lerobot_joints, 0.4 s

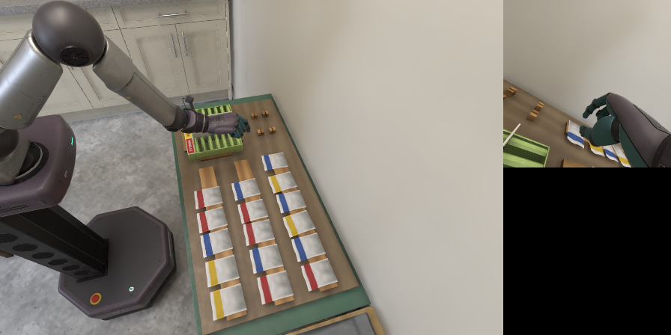R joints 5 54 19 107 22 -55 -23, 666 64 144, 54 -7 -84, 83 -12 55, 2, tips 16 41 124, 21 71 125, 7 45 62, -10 42 56, -21 42 51. Torso joints 711. Base. Camera 519 -515 808, 18 54 -82, 96 -26 3
{"j1.pos": 5.1, "j2.pos": 54.2, "j3.pos": 19.3, "j4.pos": 106.7, "j5.pos": 22.2, "j6.pos": -55.3, "j7.pos": -23.0, "grip.pos": 2, "thumb_x.pos": 16.2, "thumb_y.pos": 41.0, "thumb_z.pos": 123.8, "index_x.pos": 21.1, "index_y.pos": 71.3, "index_z.pos": 125.3, "middle_x.pos": 6.7, "middle_y.pos": 45.4, "middle_z.pos": 62.4, "ring_x.pos": -10.5, "ring_y.pos": 42.4, "ring_z.pos": 56.1, "little_x.pos": -21.5, "little_y.pos": 41.7, "little_z.pos": 51.1, "t1.pos": 710.5, "forward.pos": 0.0, "left.pos": 0.0, "turn_left.pos": 0.0}

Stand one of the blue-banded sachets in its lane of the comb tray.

{"j1.pos": 11.0, "j2.pos": 71.2, "j3.pos": 13.1, "j4.pos": 93.6, "j5.pos": -3.2, "j6.pos": -64.2, "j7.pos": -11.6, "grip.pos": 2, "thumb_x.pos": 16.3, "thumb_y.pos": 41.1, "thumb_z.pos": 123.8, "index_x.pos": 21.1, "index_y.pos": 71.4, "index_z.pos": 125.3, "middle_x.pos": 6.7, "middle_y.pos": 45.5, "middle_z.pos": 62.4, "ring_x.pos": -10.2, "ring_y.pos": 42.3, "ring_z.pos": 56.0, "little_x.pos": -21.5, "little_y.pos": 41.5, "little_z.pos": 51.1, "t1.pos": 710.5, "forward.pos": -0.2, "left.pos": 0.0, "turn_left.pos": 0.0}
